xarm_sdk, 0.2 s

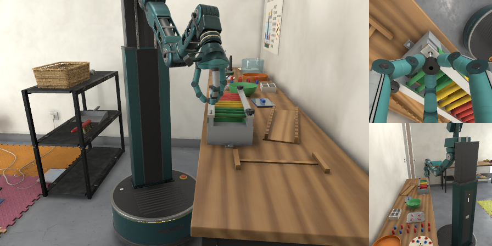R 638 30 145, 0 1 -100, -99 17 0, 21, tips 0 -18 152, 17 10 152, -17 10 152. Base. Camera 1378 -324 355, -89 32 -33, 34 94 -1
arm.set_servo_cartesian([638.1, 29.7, 144.9, 179.9, 0.3, -99.8])
arm.set_gripper_position(123)
arm.move_thumb(0.0, -17.9, 152.1)
arm.move_index(16.9, 9.7, 151.8)
arm.move_middle(-17.1, 9.8, 151.9)
base.move(0.0, 0.0, 0.0)

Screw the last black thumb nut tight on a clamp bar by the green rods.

arm.set_servo_cartesian([638.4, 30.7, 139.8, 179.8, 0.3, -99.9])
arm.set_gripper_position(40)
arm.move_thumb(0.0, -8.2, 148.0)
arm.move_index(5.6, 3.4, 146.0)
arm.move_middle(-4.4, 2.0, 145.2)
